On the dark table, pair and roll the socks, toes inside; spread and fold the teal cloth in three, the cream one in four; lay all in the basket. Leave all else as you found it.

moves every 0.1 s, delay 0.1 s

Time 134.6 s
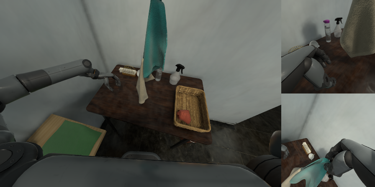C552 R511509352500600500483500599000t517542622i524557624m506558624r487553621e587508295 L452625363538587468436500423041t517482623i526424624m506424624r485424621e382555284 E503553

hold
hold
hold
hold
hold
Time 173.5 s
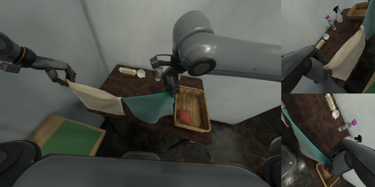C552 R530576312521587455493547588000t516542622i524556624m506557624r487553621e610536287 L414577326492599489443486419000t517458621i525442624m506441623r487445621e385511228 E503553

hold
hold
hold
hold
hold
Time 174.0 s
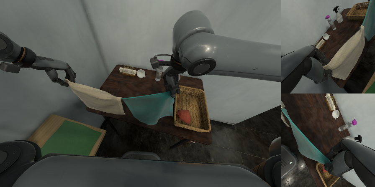C552 R530576312521587455493547588000t516542622i524556624m506557624r487553621e610536287 L414577326492599489443486419000t517458621i525442624m506441623r487445621e385511228 E503553

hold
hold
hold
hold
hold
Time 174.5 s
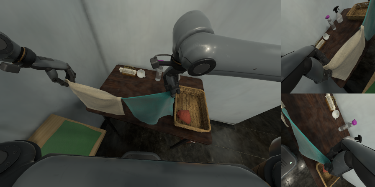C552 R530576312521587455493547588000t516542622i524556624m506557624r487553621e610536287 L414577326492599489443486419000t517458621i525442624m506441623r487445621e385511228 E503553

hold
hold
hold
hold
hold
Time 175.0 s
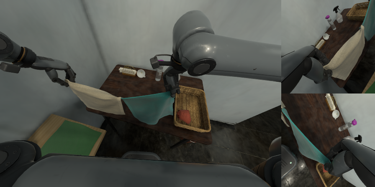C552 R530576312521587455493547588000t516542622i524556624m506557624r487553621e610536287 L414577326492599489443486419000t517458621i525442624m506441623r487445621e385511228 E503553

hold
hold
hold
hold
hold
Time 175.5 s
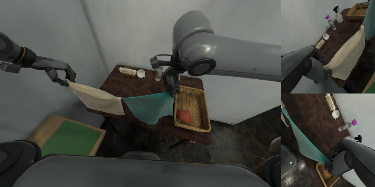C552 R530576312521587455493547588000t516542622i524556624m506557624r487553621e610536287 L414577326492599489443486419000t517458621i525442624m506441623r487445621e385511228 E503553

Re500490497
Re500478493
Re500472490
Re498472490
Re497473490
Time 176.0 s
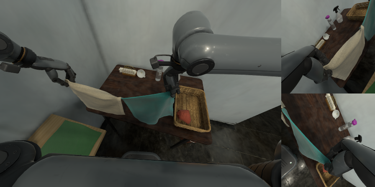C552 R530576312521587455493547588000t516542622i524556624m506557624r487553621e610529284 L414577326492599489443486419000t517458621i525442624m506441623r487445621e385511228 E503553

Re497475490
Re496477490
Re495478491
Re494478491
Re493478490
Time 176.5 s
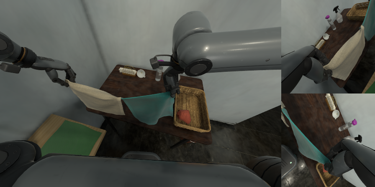C552 R530577312521587456493547588000t516542622i524556624m506557624r487553621e608515279 L414577326492599489443486419000t517458621i525442624m506441623r487445621e385511228 E503553

Re493479490
Re492480491
R500502499e490478490 L500502500
R500504499e487476489 L499504499
R499507497499499500500e477465484 L499507498
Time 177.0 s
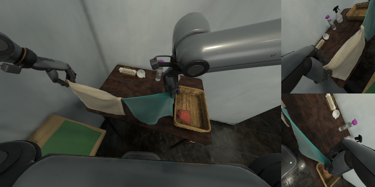C552 R530577312521587456493547588000t516542622i524556624m506557624r487553621e603503274 L414578326492599489443486419000t517458621i525442624m506441623r487445621e385510228 E503553

R500509496e466455479 L498509498
R503509498501501500500e463458478 L498510498
R504512503e473475489 L499514503500499500500
R505517509502501500500 L500518510501498500500
R505521519502501500500e498508518 L502520523501497499500
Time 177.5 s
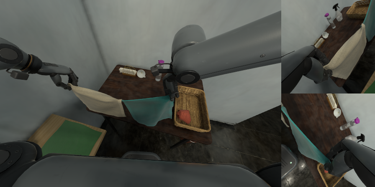C552 R531583312521587456493547588000t516542622i524556624m506557623r487553621e589484266 L414584327492599489444487418000t517458621i525442624m506441623r487445621e385510230 E503553

R505522528503502500500e501514525 L505521535502495499500
R505524534504503500500e503518528 L505524541503494499500
R505526536506504500500e504522530 L505526543503494498500
R505530536507506500500e507529531 L505529543503493498500
R505533536508507500500e506532531 L505532541503493499500
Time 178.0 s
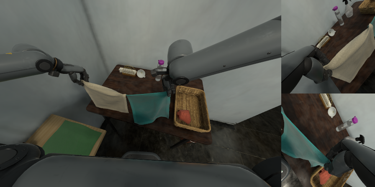C552 R534598331519591462499539592000t516542622i524556624m506557624r487553621e589495282 L416599349497600492453491412000t516458621i525442624m506441623r487445621e376525252 E503553

R506536536508507500500e506534529 L506535541503493500500
R506536535508507500500e501532527 L506536540503494500500
R505537535509507500500e500535525 L505536540503494499500
R504536535509507500500e497534524 L504536539503493499500
R505537535509507499500 L505537539503493499500
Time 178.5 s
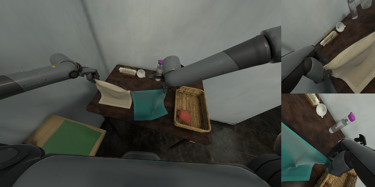C553 R536617349515595472511527596000t516542622i524556624m506557624r487553621e589510294 L419617369499600494462494407000t516458621i525442624m506441623r487445621e375544267 E503553

R505537536509507499500 L505537540503494500500
R505536535508507499500 L505536539503494500500
R505534533508506499500 L505534537503494500500
R504530529508505499500e492533513 L504529532503495500500
R503523523506505499500e495530509 L503522526503496500500
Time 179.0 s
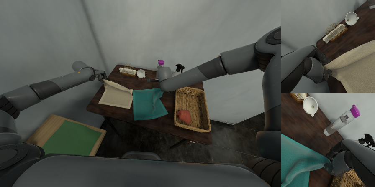C553 R538637368515598483523513597000t516542622i524556624m506557624r487553621e582527306 L422638390500600498473498404000t516458621i525442624m506440623r487445621e384565284 E503553

R502512513e498518504 L501512514
R501504504502501500500 L500504504
hold
hold
hold
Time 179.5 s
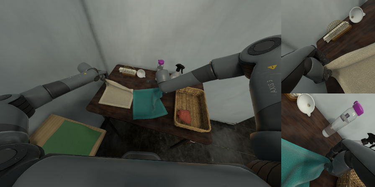C552 R539641373515598487526508596000t516542622i524556624m506558624r487553621e581536309 L422642395500600500475500403000t516458621i525442624m506440623r487445621e389571289 E503553

hold
hold
hold
R500495499 L499495499
R500490498 L499490498
